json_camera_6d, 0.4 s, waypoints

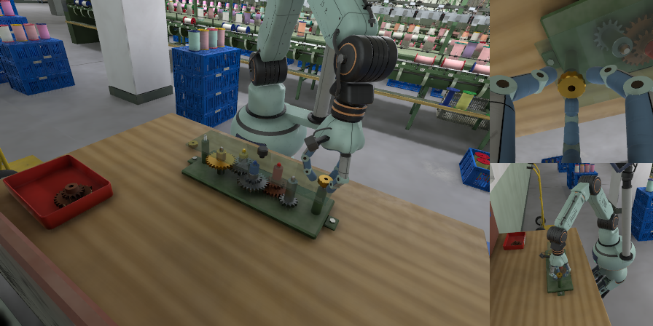R 179 35 568, -8 83 55, -13 -56 82, 38, tips 0 -27 147, 23 14 146, -23 14 147. Base. Camera 446, 8 -83 -55
{"arm": {"position": [0.179, 0.035, 0.568], "rotation": [-0.988, 0.006, -0.151, -0.129, -0.557, 0.820], "gripper": 0.038, "thumb": [0.000, -0.027, 0.147], "index": [0.023, 0.014, 0.146], "middle": [-0.023, 0.014, 0.147]}, "base": [0.000, 0.000, 0.000]}

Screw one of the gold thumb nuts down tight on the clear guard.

{"arm": {"position": [0.179, 0.035, 0.568], "rotation": [-0.992, -0.009, -0.129, -0.102, -0.557, 0.824], "gripper": 0.026, "thumb": [0.000, -0.020, 0.147], "index": [0.018, 0.011, 0.146], "middle": [-0.017, 0.010, 0.147]}, "base": [0.000, 0.000, 0.000]}
